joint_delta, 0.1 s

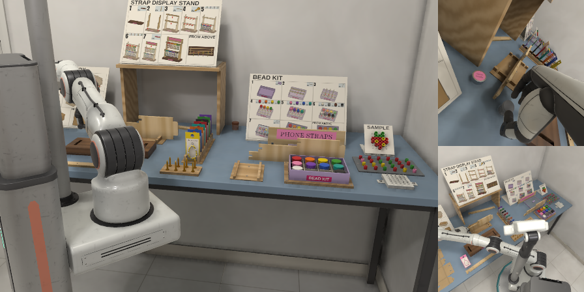R joints -88 65 32 -83 134 74, 209 681 36, 4 -3 -100, 79 -61 5, 20, tips 24 37 155, 24 95 157, 9 62 105, -14 57 94, -30 56 84. Torso joints 401. Base. Camera -269 -929 543, 54 77 -34, 82 -57 1

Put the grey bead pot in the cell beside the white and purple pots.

R500498510511487514501t500500500i500500500m500500500r500500499l500500500
